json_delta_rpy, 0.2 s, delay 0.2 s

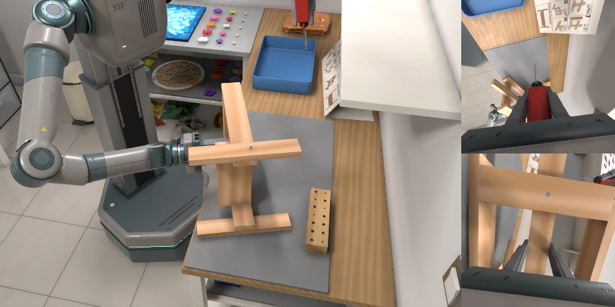R 589 -15 958, 65 76 0, -4 4 100, 50. L 518 373 1212, 40 -38 -84, 85 49 19, 42. Base. Camera 1178 -665 1818, -49 51 -71, 73 68 -1

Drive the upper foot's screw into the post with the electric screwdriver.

{"right": {"grip": 0.31}, "left": {"position": {"x": 20.7, "y": -42.4, "z": 12.0}, "rotation": {"roll": 0.2, "pitch": 0.6, "yaw": -3.5}, "grip": 0.25}}
